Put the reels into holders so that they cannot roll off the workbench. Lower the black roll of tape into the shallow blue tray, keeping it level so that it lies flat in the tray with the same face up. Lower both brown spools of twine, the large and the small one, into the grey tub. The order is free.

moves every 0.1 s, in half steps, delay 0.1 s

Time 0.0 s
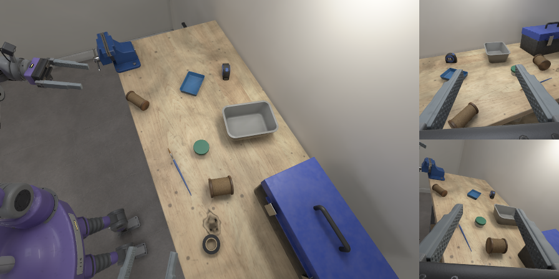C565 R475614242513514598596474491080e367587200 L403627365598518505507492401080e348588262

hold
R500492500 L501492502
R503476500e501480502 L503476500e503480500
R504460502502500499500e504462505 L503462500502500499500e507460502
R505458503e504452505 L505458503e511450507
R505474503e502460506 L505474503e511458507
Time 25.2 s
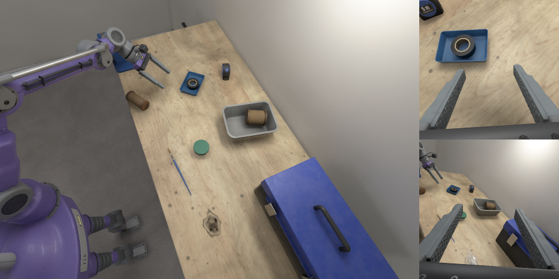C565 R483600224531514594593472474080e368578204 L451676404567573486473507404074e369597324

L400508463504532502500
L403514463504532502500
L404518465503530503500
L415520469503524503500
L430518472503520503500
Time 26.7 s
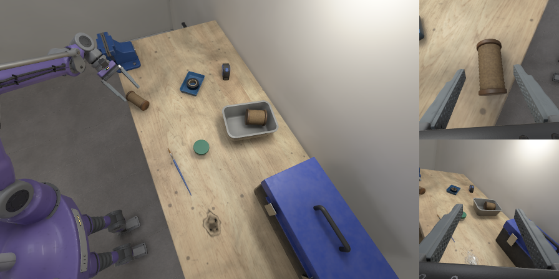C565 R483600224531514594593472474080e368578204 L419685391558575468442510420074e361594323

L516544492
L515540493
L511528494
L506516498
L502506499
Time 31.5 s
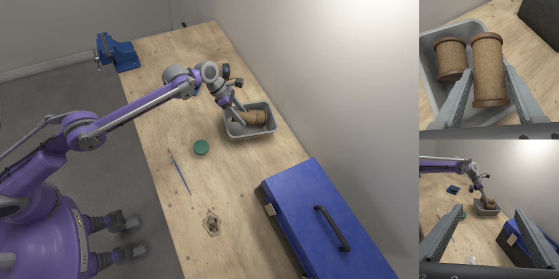C565 R483600224531514594593472474080e368578204 L541670353565570471478481404050e412633317

L500524500501498502500
L501542502
L501558502501500502500
L500568503500500503500
L500568500
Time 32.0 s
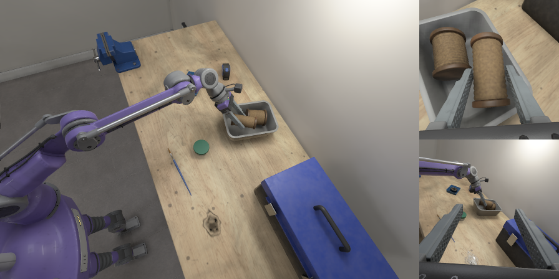C565 R483600224531514594593472474080e368578204 L541680353564571472479481404050e412633317

L499556498
L499540498501500502500
L498524501
L500512500
hold
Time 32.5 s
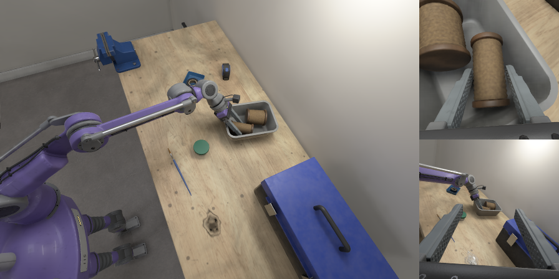C565 R483600224531514594593472474080e368578204 L541692353563572472479481404050e413635317

L500500500500500500510
L500500500500500500508
hold
hold
hold
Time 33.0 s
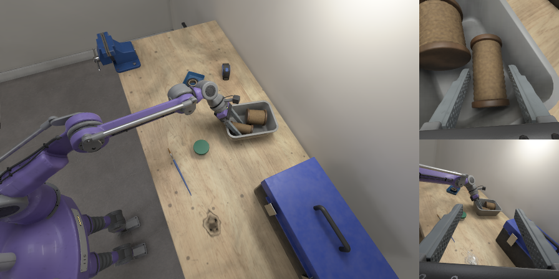C565 R483600224531514594593472474080e368578204 L541693353563572472479481404058e413635317

hold
L500490500
L500480500
L500462500
L497444500
L492428496
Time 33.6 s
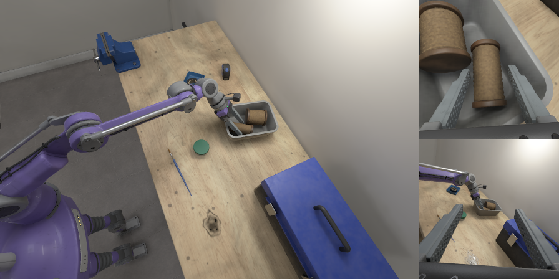C565 R483600224531514594593472474080e368578204 L541686353563572472479481404058e412633317

L482420494500498500522
L466420487
L452428480
L443442474
L442456473
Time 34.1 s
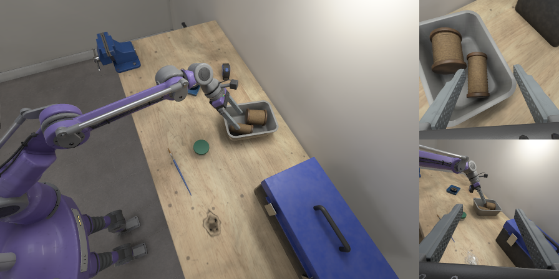C565 R483600224531514594593472474080e369578204 L532666349564572473480481404080e402612311

L454470478500498500500
L471482487
L486492493
hold
hold
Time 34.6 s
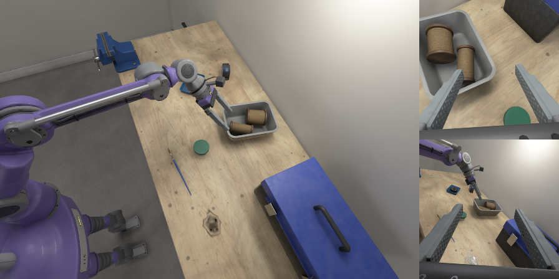C565 R483600224531514594593472474080e368578204 L523660345564572473481481404080e395603307

hold
hold
hold
hold
hold
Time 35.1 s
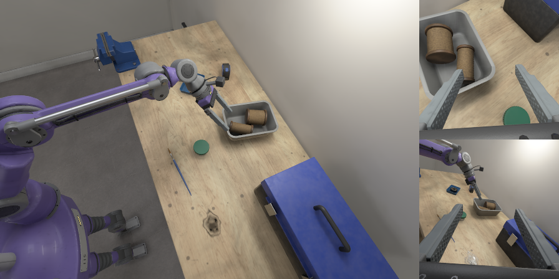C565 R483600224531514594593472474080e368578204 L523660345564572473481481404080e396603307

hold
hold
hold
hold
hold
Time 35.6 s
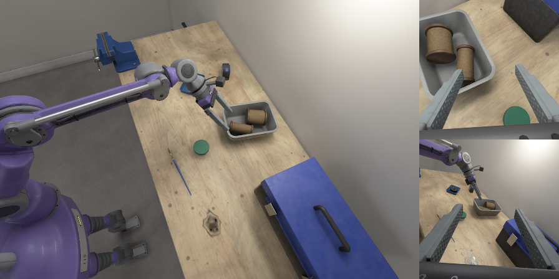C565 R483600224531514594593472474080e368578204 L523660345564572473481481404080e396603307

done
